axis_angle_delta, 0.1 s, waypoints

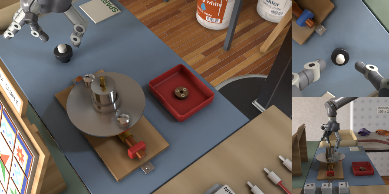R 690 -334 924, 0 0 -100, 66 -75 0, 61, tips 0 -43 176, 30 123 159, 0 41 178, -30 125 157. Camera 890 298 1515, -36 -47 -80, -80 60 0

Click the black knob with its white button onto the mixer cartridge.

position: 0.1 -0.1 -4.1; rotation: 0.31 0.86 -0.40 0.1; gripper: 3.8; thumb: 0.0 1.2 0.0; index: 0.0 0.1 -0.1; middle: 0.0 -1.2 0.0; ring: 0.0 0.0 0.0
